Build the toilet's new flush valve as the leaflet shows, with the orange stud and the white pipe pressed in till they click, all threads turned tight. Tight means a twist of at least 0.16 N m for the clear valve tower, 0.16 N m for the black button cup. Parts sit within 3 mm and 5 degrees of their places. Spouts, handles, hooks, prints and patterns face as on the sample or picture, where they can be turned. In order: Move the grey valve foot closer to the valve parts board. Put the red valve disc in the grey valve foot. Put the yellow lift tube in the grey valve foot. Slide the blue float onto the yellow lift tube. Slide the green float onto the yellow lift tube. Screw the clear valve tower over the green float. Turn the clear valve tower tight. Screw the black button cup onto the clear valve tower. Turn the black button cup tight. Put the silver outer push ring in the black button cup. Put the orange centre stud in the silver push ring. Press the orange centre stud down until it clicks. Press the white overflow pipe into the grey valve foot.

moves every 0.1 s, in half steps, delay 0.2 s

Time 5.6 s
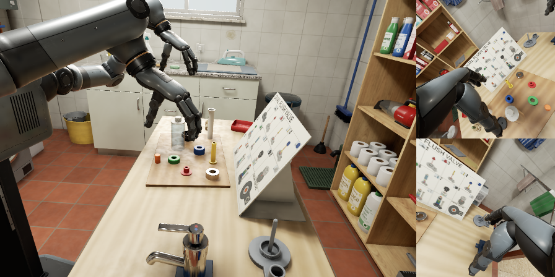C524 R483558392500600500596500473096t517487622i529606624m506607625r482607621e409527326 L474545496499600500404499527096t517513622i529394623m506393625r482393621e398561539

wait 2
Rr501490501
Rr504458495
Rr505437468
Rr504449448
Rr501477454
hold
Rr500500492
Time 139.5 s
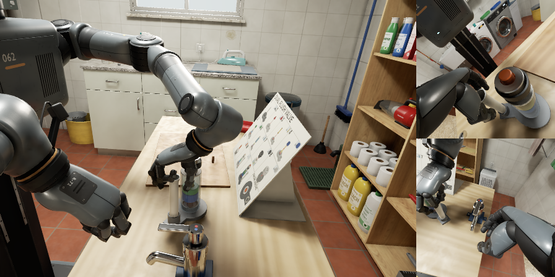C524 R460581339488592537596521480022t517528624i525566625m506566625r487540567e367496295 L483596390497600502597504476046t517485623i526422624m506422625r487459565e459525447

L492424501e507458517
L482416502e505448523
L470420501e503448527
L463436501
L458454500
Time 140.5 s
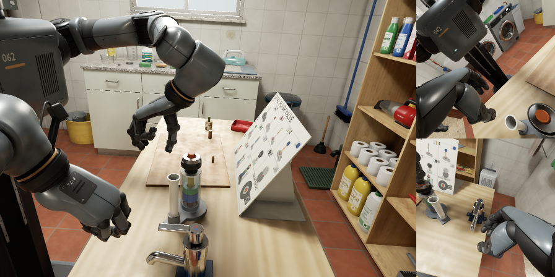C524 R460581339488592537596521480022t517528624i525566625m506566625r487540567e367496295 L472569390497600502597503476046t517485623i526422624m506422625r487459566e461509458

hold
hold
L499500502
hold
hold
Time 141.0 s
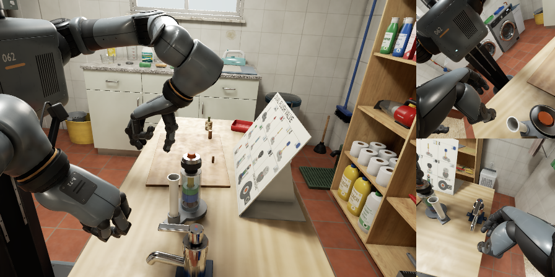C524 R460581339488592537596521480022t517528624i525566625m506566625r487540567e367496295 L471568390497600502597504476046t517485623i526422624m506422625r487459566e461509458

hold
hold
hold
hold
hold
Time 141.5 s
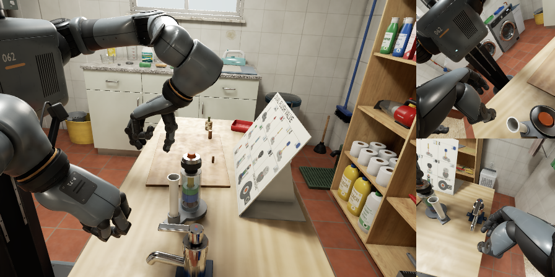C524 R460581339488592537596521480022t517528624i525566625m506566625r487540567e367496295 L471568390497600502597504476046t517485623i526422624m506422625r487459566e461509458

done
